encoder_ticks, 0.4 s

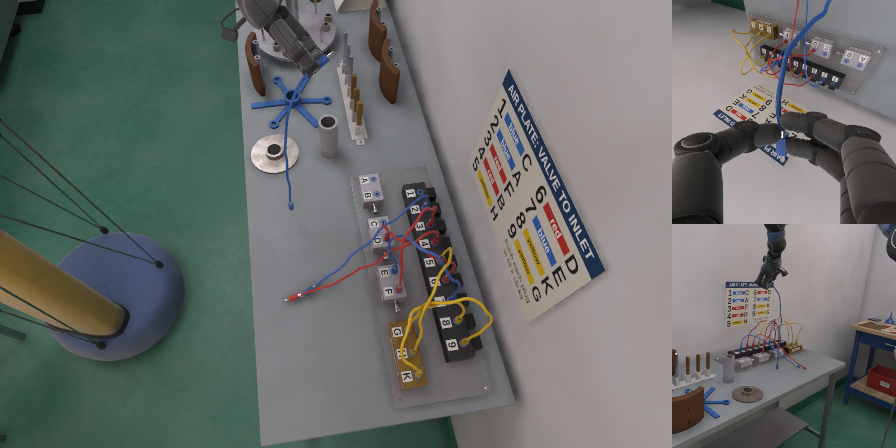R joints 19 134 -54 128 -72 -23 80, 197 -924 490, -23 -70 -67, 81 25 -54, 1, tips 0 -14 159, 15 5 162, -15 13 160. Torso joints 900. Base. Camera -395 -1091 1041, 46 11 -88, 20 -98 -1
2263,3567,1433,3502,1234,1790,2961,1,0,-14,159,15,5,162,-15,13,160,900,0,0,2048

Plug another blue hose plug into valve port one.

2263,3567,1433,3502,1233,1791,2961,0,0,-5,154,15,-4,156,-15,5,156,900,0,0,2048
